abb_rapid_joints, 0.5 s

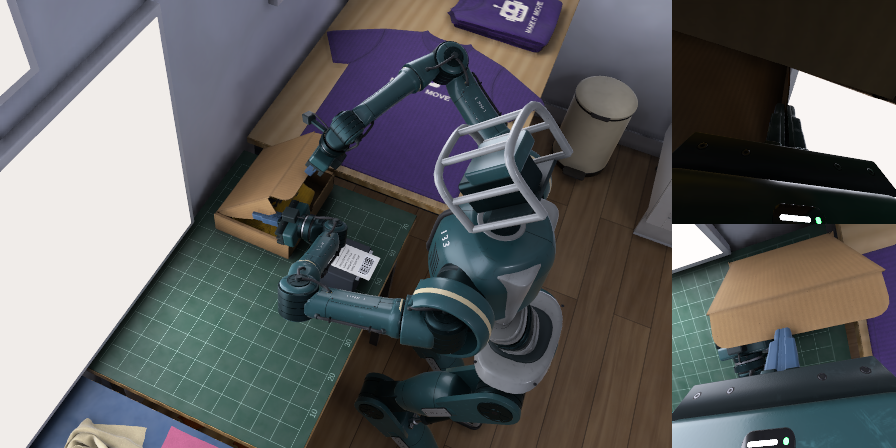R joints 123 25 -111 101 -85 71 73, 509 -75 234, 41 0 -91, 1 -100 0, 0. L joints 83 14 -113 96 -4 -88 -63, 599 34 121, 99 9 -12, -10 99 -6, 2. Torso joints 265. Base. Camera -8 1007 1579, 23 -57 -79, -89 -44 6
T_ROB_R: MoveAbsJ [123.3,25.1,-111.2,101.2,-85.1,71.4,72.9], vmax, fine, tool0;
T_ROB_R: g_MoveTo 0.0;
T_ROB_L: MoveAbsJ [82.9,14.0,-113.1,95.8,-3.8,-87.7,-63.1], vmax, fine, tool0;
T_ROB_L: g_MoveTo 2.4;
Set_torso [264.9];
Set_base [0.0,0.0,0.0];

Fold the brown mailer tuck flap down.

T_ROB_R: MoveAbsJ [123.5,25.2,-113.6,104.0,-89.2,68.1,76.6], vmax, fine, tool0;
T_ROB_R: g_MoveTo 0.1;
T_ROB_L: MoveAbsJ [82.9,13.7,-112.8,95.7,-3.2,-88.3,-63.5], vmax, fine, tool0;
T_ROB_L: g_MoveTo 0.0;
Set_base [0.0,0.1,0.0];
